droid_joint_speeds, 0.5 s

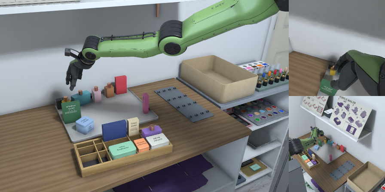R joints 42 39 34 -50 76, 581 -642 184, 34 1 -94, 2 -100 0, 32, tips 15 23 125, 24 70 125, 6 70 125, -10 40 66. Torso joints 857. Base. Camera 656 358 662, -32 -82 -48, -93 36 2

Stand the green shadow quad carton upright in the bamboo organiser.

[0.00, 0.00, 0.02, -0.02, 0.00, 0.66, 0.000, 0.000, 0.000, 0.000, 0.000, 0.000, 0.000, 0.000, 0.000, 0.000, 0.000, 0.000, -0.041, 0.000, 0.000, 0.000]
